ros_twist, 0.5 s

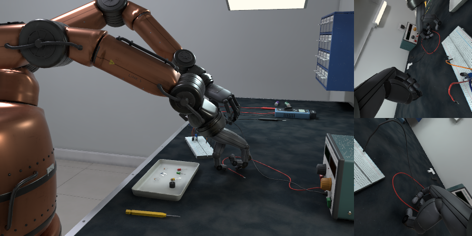R 707 31 -2, 1 -1 -100, 89 46 0, 8, tips 15 25 90, 15 55 91, 5 36 62, -9 34 56. L 667 248 64, 34 19 -92, -83 52 -20, 4, tips 13 -31 104, 18 -48 105, 3 -48 105, -11 -48 102. Camera 789 -686 301, -28 93 -24, 96 28 -1

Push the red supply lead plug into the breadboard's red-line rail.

right_twist: {linear: {x: 0.000, y: 0.000, z: -0.006}, angular: {x: 0.00, y: 0.00, z: 0.00}}
right_gripper: {position: 0.007}
right_thumb: {thumb_x: 0.000, thumb_y: 0.004, thumb_z: 0.000}
right_index: {index_x: 0.001, index_y: -0.005, index_z: 0.002}
right_middle: {middle_x: 0.000, middle_y: 0.000, middle_z: 0.000}
right_ring: {ring_x: 0.000, ring_y: 0.000, ring_z: 0.000}
left_twist: {linear: {x: 0.000, y: 0.000, z: 0.000}, angular: {x: 0.00, y: 0.00, z: 0.00}}
left_gripper: {position: 0.005}
left_thumb: {thumb_x: 0.000, thumb_y: 0.000, thumb_z: 0.000}
left_index: {index_x: 0.000, index_y: 0.000, index_z: 0.000}
left_middle: {middle_x: 0.000, middle_y: 0.000, middle_z: 0.000}
left_ring: {ring_x: 0.000, ring_y: 0.000, ring_z: 0.000}
